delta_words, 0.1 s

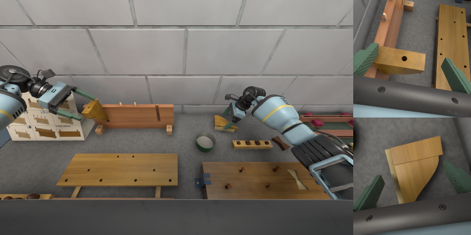R 290 523 468, -34 94 7, 20 0 98, 103. L -396 343 381, 76 65 3, -1 6 -100, 110. Base. Head 0 47. Camera 1399, 0 73 68, 100 0 0

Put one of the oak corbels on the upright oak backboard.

R right 1 down 1 tipaway 0 L up 10 near 1 tipnear 7 ccw 1 tipleft 4 B500500500
